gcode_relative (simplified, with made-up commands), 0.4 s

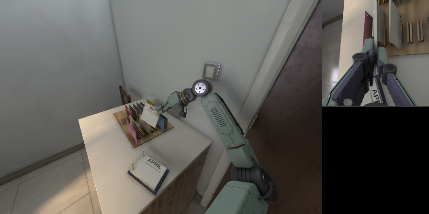R 724 120 242, 14 76 -63, 65 -55 -52, 3. Base. Camera 245 18 551, 85 17 -50, 20 -98 0

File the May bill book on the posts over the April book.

G91 G1 X-65.4 Y-21.2 Z-20.6 A7.9 B13.8 C3.0 S0.0
